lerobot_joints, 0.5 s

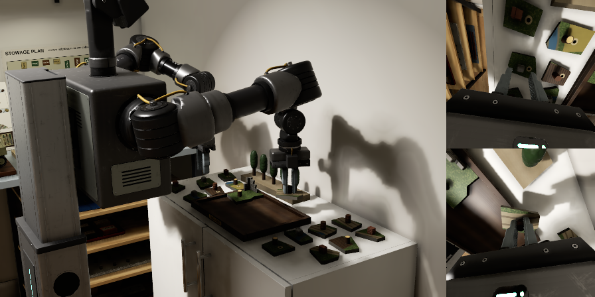R joints 99 1 -112 75 -71 14 -80, 571 -47 873, 0 0 -100, 90 -43 1, 14. L joints 106 42 -122 112 -66 2 -28, 480 313 858, 1 0 -100, -10 -100 0, 36. Torso joints 687. Base. Camera -432 -1379 1481, 49 83 -28, 86 -51 -3
{"right_j1.pos": 99.4, "right_j2.pos": 1.1, "right_j3.pos": -112.3, "right_j4.pos": 75.1, "right_j5.pos": -71.1, "right_j6.pos": 14.3, "right_j7.pos": -80.1, "right_grip.pos": 13, "left_j1.pos": 105.7, "left_j2.pos": 42.0, "left_j3.pos": -122.1, "left_j4.pos": 112.5, "left_j5.pos": -65.8, "left_j6.pos": 2.4, "left_j7.pos": -27.7, "left_grip.pos": 33, "t1.pos": 686.9, "forward.pos": 0.0, "left.pos": 0.0, "turn_left.pos": 0.0}

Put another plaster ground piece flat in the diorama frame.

{"right_j1.pos": 101.5, "right_j2.pos": -10.3, "right_j3.pos": -108.8, "right_j4.pos": 85.7, "right_j5.pos": -70.4, "right_j6.pos": 13.1, "right_j7.pos": -22.7, "right_grip.pos": 0, "left_j1.pos": 105.5, "left_j2.pos": 42.0, "left_j3.pos": -122.2, "left_j4.pos": 112.4, "left_j5.pos": -65.7, "left_j6.pos": 2.1, "left_j7.pos": -27.8, "left_grip.pos": 33, "t1.pos": 688.6, "forward.pos": 0.0, "left.pos": 0.0, "turn_left.pos": 0.0}
